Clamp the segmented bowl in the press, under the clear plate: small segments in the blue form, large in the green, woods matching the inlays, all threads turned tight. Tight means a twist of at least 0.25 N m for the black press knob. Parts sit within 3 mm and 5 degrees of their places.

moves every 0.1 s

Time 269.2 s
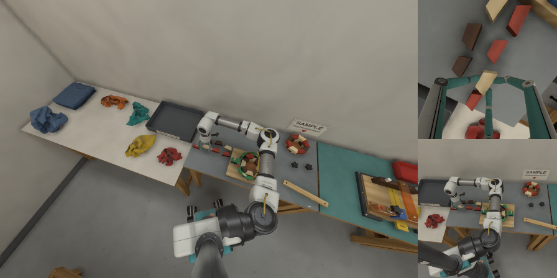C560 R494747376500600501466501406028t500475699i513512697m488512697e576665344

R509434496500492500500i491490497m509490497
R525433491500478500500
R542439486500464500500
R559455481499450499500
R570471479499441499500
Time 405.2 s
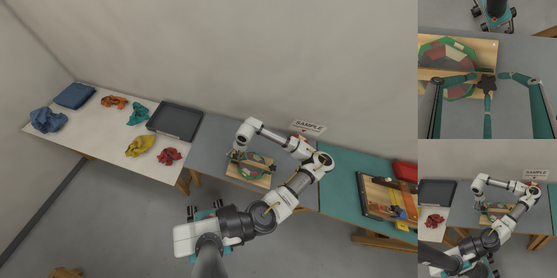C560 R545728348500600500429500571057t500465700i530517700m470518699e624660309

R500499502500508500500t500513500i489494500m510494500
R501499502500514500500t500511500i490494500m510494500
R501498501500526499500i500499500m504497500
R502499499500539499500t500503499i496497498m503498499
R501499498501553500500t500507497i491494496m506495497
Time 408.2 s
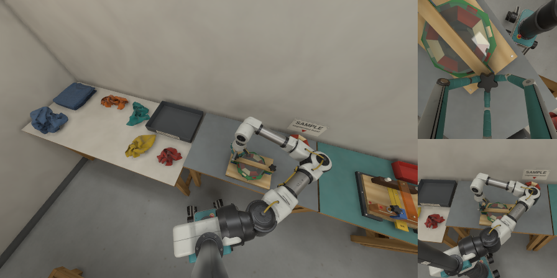C560 R544729350500600500400500508033t500478699i520511699m480511699e623662309

R500498499500528500500
hold
hold
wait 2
R499498497t500508498i490494497m509495497
R499498496500499500500t500503499i497498499m503498499
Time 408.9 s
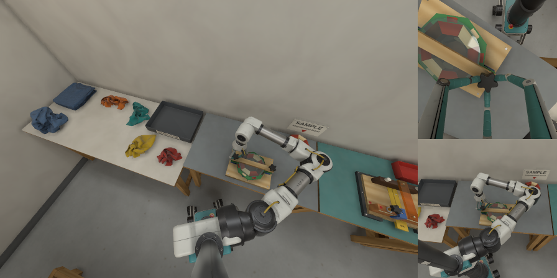C560 R545729350500600500405500532033t500478699i520511699m480511699e623661309

R499498495500497500500t500499500i501500500m499500500
R499499494500494500500t500498500i502500500m499500500
R499499494500484500500t500498500i502500500m499501500
R499499495500471499500t500497500i503500500m499501500
R499499495500455499500t500493500i507501500m497503500
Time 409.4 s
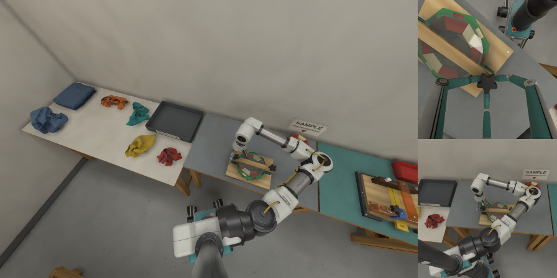C560 R545729349500600500401500516040t500476699i522514699m475512699e623661308

R499499497500442499500t500487500i511504500m493506500
R500499498500434500500t500490500i511504500m493507500
R499498499500431500500t500495500i505503500m496504500e502497497
R499498499500431500500i500501500m500501500
R499498499500430500500i498499500m501499500
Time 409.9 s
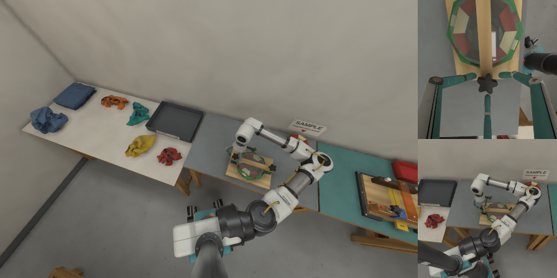C560 R545729348500600500428500431061t500464699i532518699m468519699e623661309

R499499499500430500500
R500499499500430500500
R499499499500430500500
R499499499500430500500e503496497
R499499499501430500500
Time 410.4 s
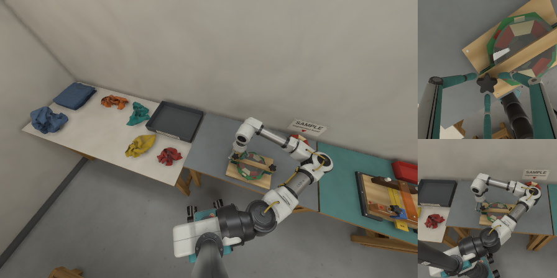C560 R545729348500600500523500403059t500464699i531517699m469518699e624661309

R499499499501431500500
R499498498500431500500
R499498498500430499500
R499499499500430500500
R499499499500430500500
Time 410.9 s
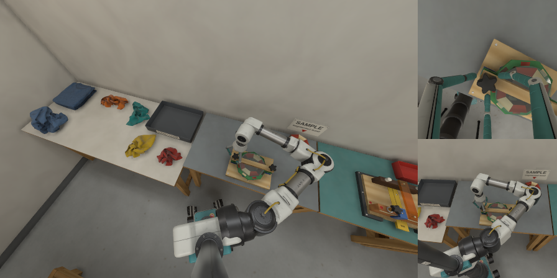C560 R545729348500600500595500470059t500464699i531517699m469518699e624660309

R499499499500430500500e502498497
R499499499500430500500
R499499499500430500500
R499499498500430500500
R499498498500430500500
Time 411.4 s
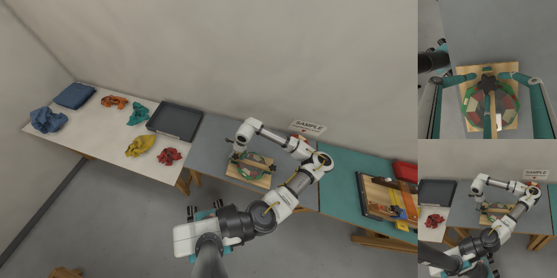C560 R545729348500600500575500567059t500464699i531517699m469518699e624660309

R499498498500430500500
R499499499500430500500e502497497
R499499499500431500500
R499499499500431500500
R499499499500432500500
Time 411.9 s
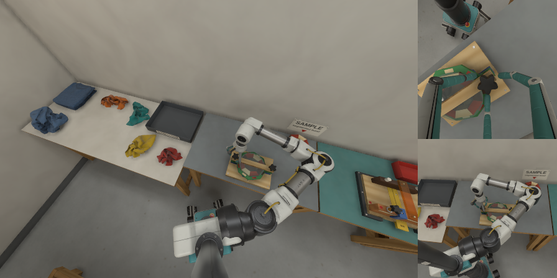C560 R545729348500600500481500598059t500464699i531517699m469518699e624660309

R499499499500443500500
R499498499500456500500
R499498499500474500500
hold
hold
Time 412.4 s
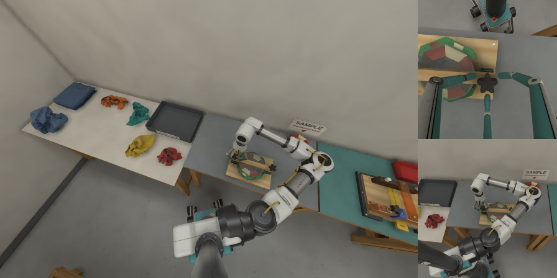C560 R545729349500600500429500570059t500464699i531517699m469518699e624661309

R499499498
hold
hold
R498499499501502500500t500505500i495498500m505497500
R496499498501504500500t500510500i490495500m509494500
R495499498500508500500t500511500i490494500m510494500
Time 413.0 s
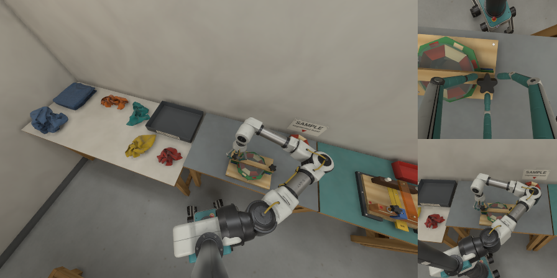C560 R545729348500600500430500571049t500469699i527516699m473516699e624661309

R495499498500514499500t500506500i495497500m505497500
R496499500500526500500t500502499i497498499m503498499
R497499501500539500500t500506498i492496497m509496497e501497499
R499499502500553500500t500508497i489494496m512494496
R500498501500563500500
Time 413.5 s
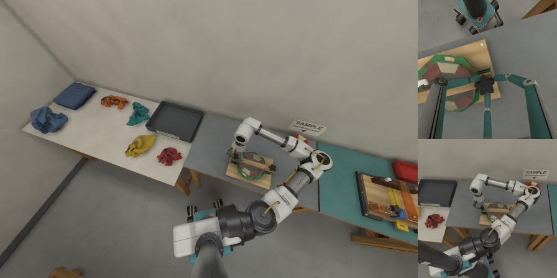C560 R543729349500600500466500594035t500476698i521511698m480512698e623660310

R501498501500570500500t500509498i487494497m511492497
R502498501500573500500
R502498501500574500500
R502498500500574500500t500506499i489495497m508493497e504497495
R502499499500573500500t500504499i491497497m506494498
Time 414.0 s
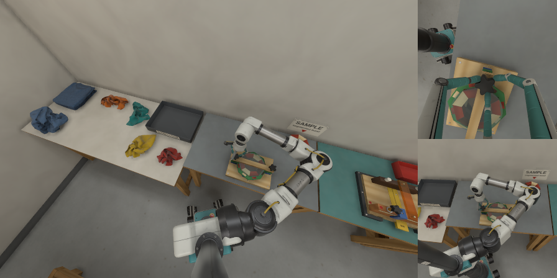C560 R544729350500600500565500576033t500477698i520511699m481512699e623661309

R503499498500573500500
R502499497500573500500t500505499i491497498
R502498497500574500500i490496498
R501499496500574499500t500507499i489496497m508494498
R501499496500574499500t500508498i487495496m510493497
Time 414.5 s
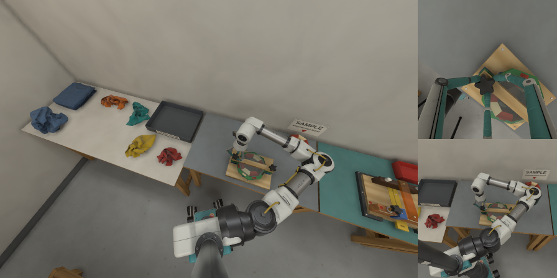C560 R546729349500600500599500488034t500476698i520511699m480512699e624661308

R500499495500573500500m510492497e503497495
R500499495501573500500t500508498i486494496
R499498495501574500500
R498499495500574500500t500506499i489496497m508494497
R497499496500574500500t500505499i491497498m506496498
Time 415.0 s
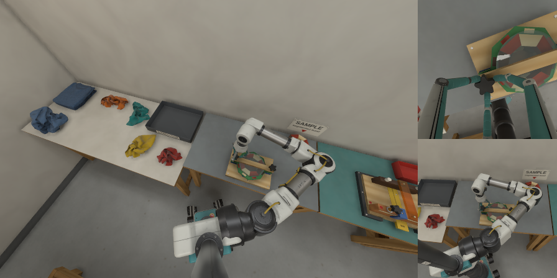C560 R546729348500600500525500403033t500477698i520511699m480511699e624660307

R497499496500574500500m507495498
R496499496500573500500m506496498
R496499497500573500500e502498498
R496499498500574500500
R496499498500574500500m507496498
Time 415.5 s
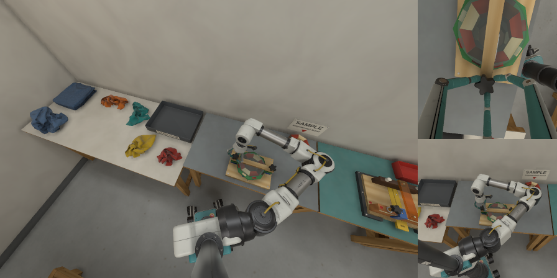C560 R545729347500600500426500432034t500477699i520511699m480512699e624660308

R495499499500574500500
R496499500500571500500
R496499500500560500500
R497499500500546500500
R498499499500528500500
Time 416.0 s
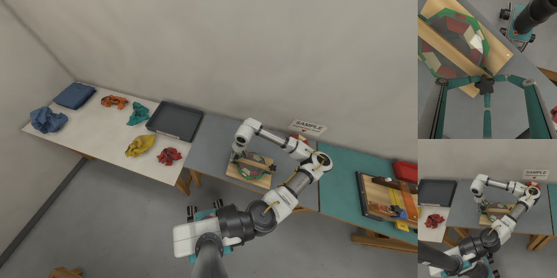C560 R544729347500600500402500521034t500477699i520511699m480512699e623662309

R499499499
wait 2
Rt500506499i491495497m509495498
Rt500507498i489494496m510494497
Rt500503499i494497498m505497498
R500499500500499500500t500499500i500500501m499500500
R501499501500498500500i501501500
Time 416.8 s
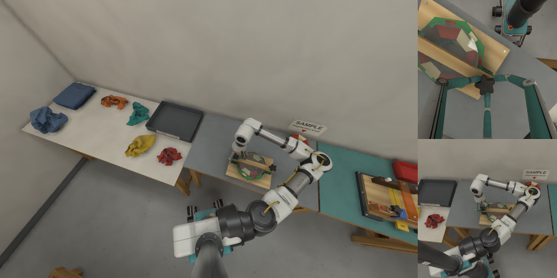C560 R544729347500600500405500532035t500476698i520512699m479512699e623662309

R502499502501497500500t500498500i501501500m498501500
R502499502501490500500t500497500i501501499
R502499501501478500500t500496500i501501500m497501500
R501499501500461500500t500490501i508504500m492504501e503496496
R500499500500445500500t500489501i509504500
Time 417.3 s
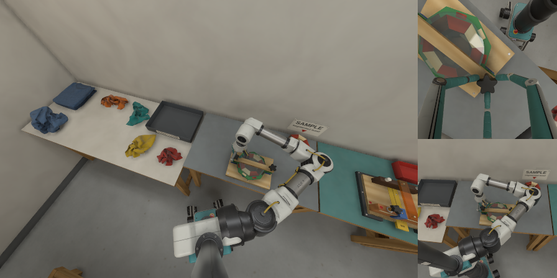C560 R545729348500600500400500509045t500471699i525515699m476514699e624662308

R499498499500434500500
R499499498500429499500t500498500i502501500
R499499498500427499500t500502500i499500500m499501500
R499499498500426500500
R498498499500426500500e503497497
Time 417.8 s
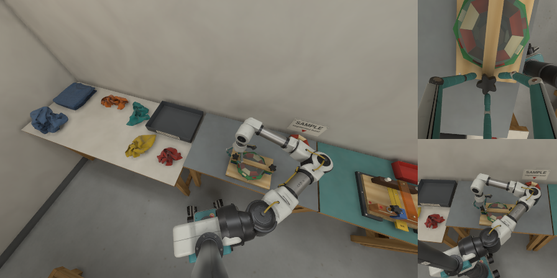C560 R545730348500600500440500420058t500464699i531518699m470518700e624662309

R499498499500426500500
R499498499501427500500
R499499499500427500500
R499499498500426500500
R499499499500426500500
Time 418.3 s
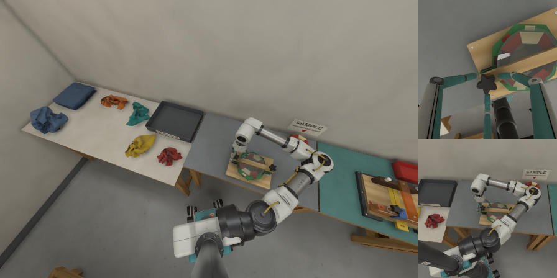C560 R545729348500600500543500410058t500465699i531518699m470518700e624661309

R499499499500426500500e502498497
R499499499500427500500
R499498498500427500500
R499498499500427500500
R499499499500426500500
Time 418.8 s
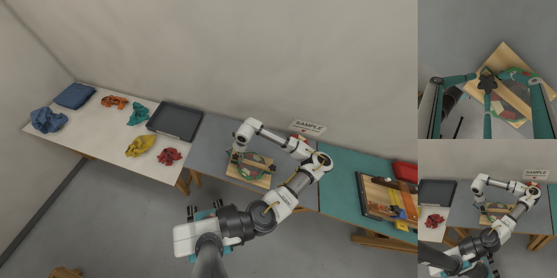C560 R545729348500600500600500497058t500465699i531518699m470518700e623661309

R499499499500426500500e504496496
R499499499500426500500
R499498499500426500500
R499499498500426500500
R499499498500427500500
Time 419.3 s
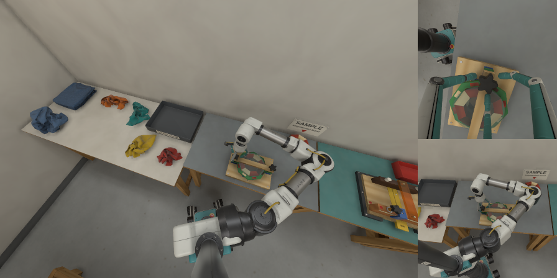C560 R545729349500600500549500587058t500465699i531518699m470518700e624660309

R499499498500427500500
R499499499500427500500
R499499499500433500500
R499499499500446500500e502497497
R499498499500464500500
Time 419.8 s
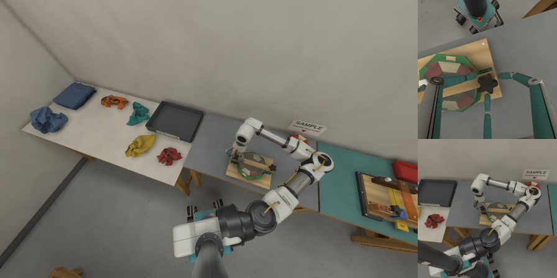C560 R545729348500600500459500591058t500465699i531518699m470518700e624661308

R499498499500481500500
hold
hold
hold
hold
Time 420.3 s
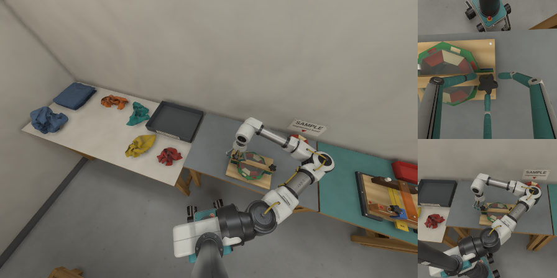C560 R545729348500600500438500579058t500465699i531518699m470518700e624660308

R499499499500492500500
R499499499500486500500
R499499498500487500500
hold
hold
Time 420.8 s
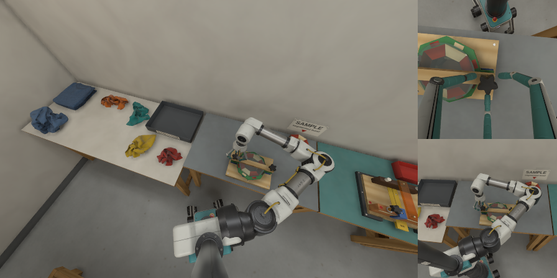C560 R545729348500600500428500570058t500465699i531518699m470518700e624660308

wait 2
R499498500501501499500t500506500i496497500m505497500
R499498502501502499500t500511500i491494500m510494500
R500499503500503500500t500512500i490494500m511493500
R500499503500505500500t500505500i490495500m505497500
R500499501500511500500t500505498i495498498m506496497
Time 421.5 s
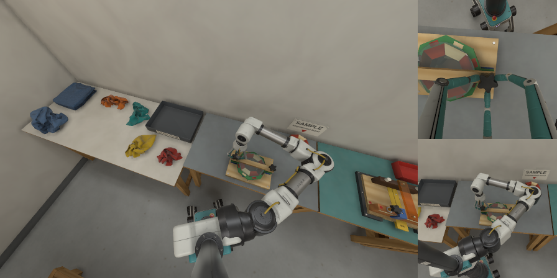C560 R545729350500600500431500572038t500475700i521512699m478513700e623660309

R500499499500521500500t500514495i484491494m518490493
R500499498500539500500t500519493i479489491m522487491
R501498497500556500500t500517495
R501498496500567500500t500514496i479489492
R500498496500571500500e503498495
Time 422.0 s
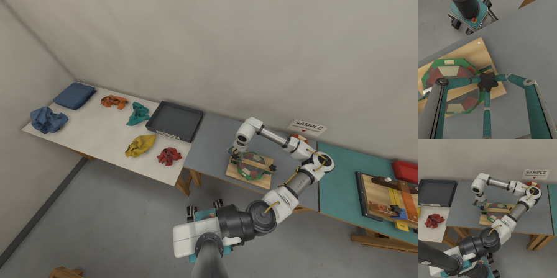C560 R546730349500600500483500599031t500479697i520511698m480510698e624661308

R500498496501573500500m521490492e504498494
R499498496501573500500e505498494
R499498496500574500500m521491492e502499496
R498498496500574500500
R497498496500574500500i478490492m521491493
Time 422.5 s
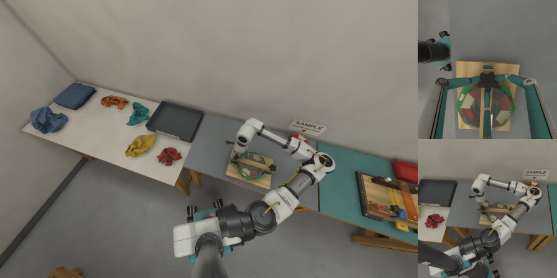C560 R546730348500600500572500570031t500479698i521510698m481511698e624660308

R497498496501574500500t500515495i477489491m523490492
R496498497500573500500t500517494i473487489m526488490
R496498498500573500500t500513496i478490492m521491493
R496498499500574500500e500498500
R496498499500574500500i477490492
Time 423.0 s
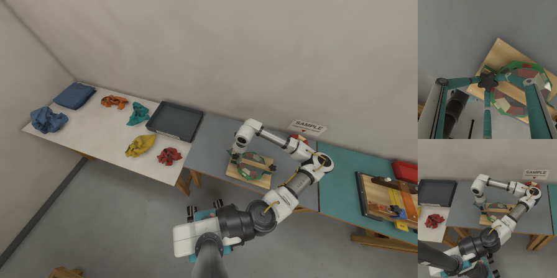C560 R545730347500600500591500459031t500479697i521510698m481511698e624661308

R497498500500574500500t500515495i474489490m524489491
R497498500500571500500t500518494i470487488m527487489
R498498500500560500500t500521493i467485486m530485487
R499498500500546500500i466486486
R500498499500528500500i465488486m528485488
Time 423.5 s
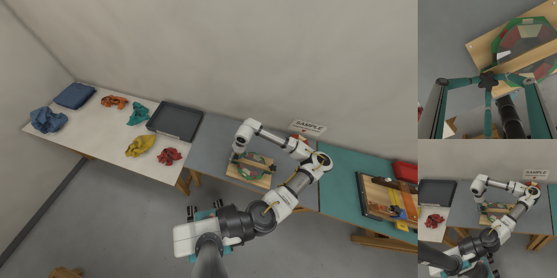C560 R544730348500600500520500402031t500480697i523509698m484512698e624661309

Ri465490487m527484488
hold
R501498498500502499500
Rt501519493i464491486m526483488
hold
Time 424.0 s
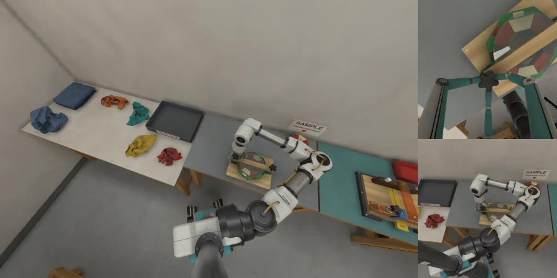C560 R544730348500600500508500400030t500480697i523509698m484512698e624662309

hold
R501498498500507500500t501519494i463492486m526482488
R501498498500515500500
R501498499500526500500
R500498499500534500500e503497497
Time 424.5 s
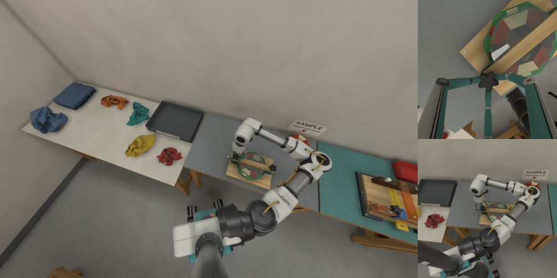C560 R544730348500600500494500400030t500480697i522509698m483512698e624662309

R500498499500533500500t501519494i462493486
R501498498500527500500
R501498498500517500500
R501498497t501518494i460495485m525480488
Rt501518494
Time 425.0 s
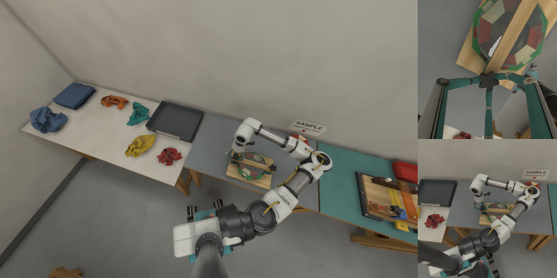C560 R544730348500600500463500407030t500481697i524509698m485513698e624661309

Rt501517494i459496485m524479488
R501498496500502499500t501517494i459497485
Rt502517495m524478488
Rt502517495
Rt502517495i458498485
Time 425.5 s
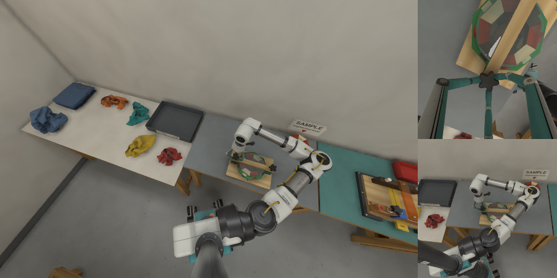C560 R544730348500600500461500408030t500481697i523509698m484513698e623661309

Rt501509497i481495494m512489495
R501497497t500500499i500500501m501500500
Rt500499500i501501500m499501500
Rt500499500i501502500m499501500
Rt500499500i501502500m498501500
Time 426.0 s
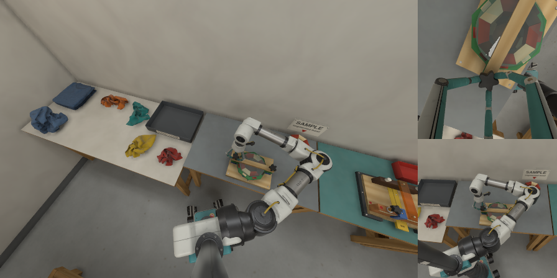C560 R544729348500600500460500408036t500478697i527509699m482514698e623661310

Rt500498500i501502500m498501500
Rt500489500i506507500m490504500
Rt500484502i509511501m487505501
R501492497t500483502i507509501m489504501
R499481498t500492502i502503501m494502501
R500471498t500500501i498499500
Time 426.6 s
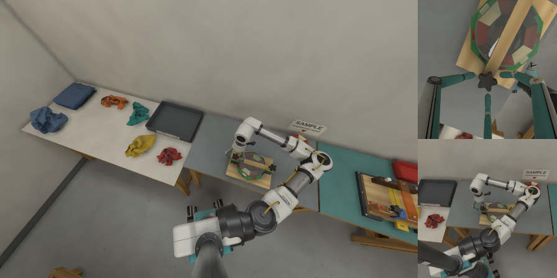C560 R544727348500600500460500408065t500459700i535520700m469519699e623660310

R504466497500498500500t500503500
R516471493500494500500m499500500
R532481487500489500500
R550491482500483500500
R564497477500479500500
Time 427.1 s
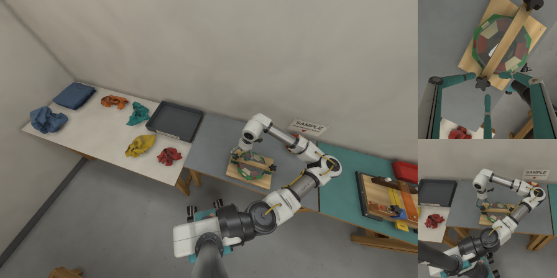C560 R551717346500600500468500405062t500462700i533518700m468519699e629657300

R572499475500476500500
R575499473500475500500
R576498473500475499500
R575498473500475499500e514490417
R569498475500476499500
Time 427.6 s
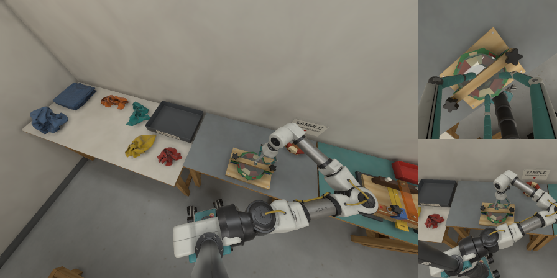C560 R585717335500600500506500400062t500462700i533518700m468519699e640652265

R560499478500479499500
R544501484500484499500
R526505490
R512516495500495500500
R504530498
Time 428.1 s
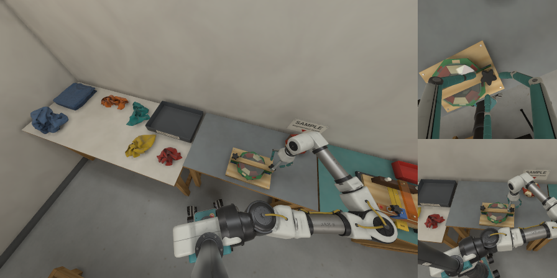C560 R603719329500600500527500404062t500462700i533518700m468519699e640650248

R501534499e500502496
R499525499
R498513499
hold
R498500499
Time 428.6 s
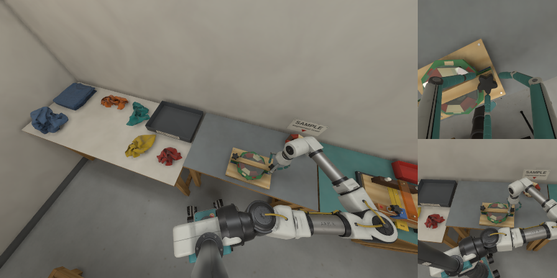C560 R603729328500600500528500404062t500462700i533518700m468519699e640651247

hold
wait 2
R499499500500492499500
R499499500500484499500
R499499500500481500500
R499499499500484500500
